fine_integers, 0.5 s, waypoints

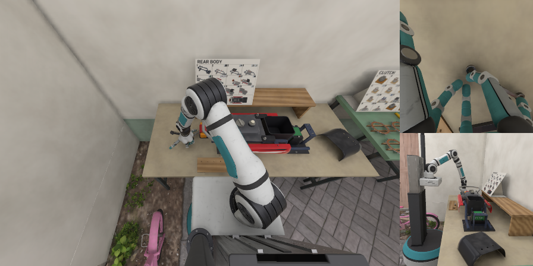R 490 281 29, 6 -1 -100, 39 -92 4, 157, tips 0 -127 121, 11 -3 147, 69 95 129, -10 13 147, -15 -5 147. Base. Head 0 57. Camera 12 189 906, 54 0 -84, 0 -100 0
49047,28090,2859,30511,6260,820,15742,0,-12666,12065,1127,-323,14654,6889,9487,12930,-964,1305,14678,-1500,-509,14661,0,0,0,13,9957

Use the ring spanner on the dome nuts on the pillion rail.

49303,28396,1982,30122,6212,-295,15755,0,-12666,12079,1137,-315,14652,6909,9506,12907,-977,1315,14683,-1491,-513,14654,12,-56,1,8,9959
